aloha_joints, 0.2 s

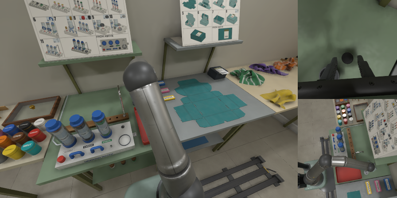R joints -21 38 -31 90 40 47 -58, 661 29 44, 26 16 -95, 51 -86 0, 46. Torso joints 447. Base. Camera 12 127 603, 70 -20 -69, -28 -96 0
[-0.363, 0.660, -0.543, 1.578, 0.696, 0.824, -1.015, 0.42, 0.447, 0.000, 0.000, 0.000]

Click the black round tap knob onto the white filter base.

[-0.355, 0.680, -0.527, 1.580, 0.710, 0.800, -1.024, 0.42, 0.447, 0.000, 0.000, 0.000]
